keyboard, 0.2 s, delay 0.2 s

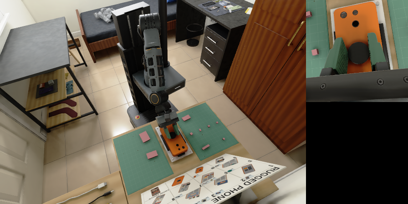R 38 694 363, 30 61 -73, -93 0 -38, 34. Base. Camera 749, -6 77 63, 100 8 0

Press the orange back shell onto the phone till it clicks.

> f3 x34
